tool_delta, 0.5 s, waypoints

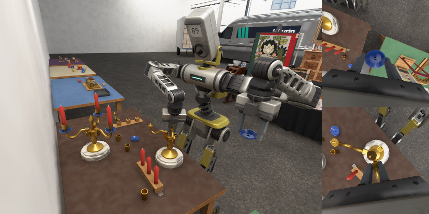R 74 445 773, -1 96 27, 100 0 3, 17. L 298 284 486, 0 100 0, 63 0 -78, 55. Base. Camera 1418, 1 38 92, 100 -4 0

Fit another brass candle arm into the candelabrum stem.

R498499507500499500483 L500500500500500500494 B500500500
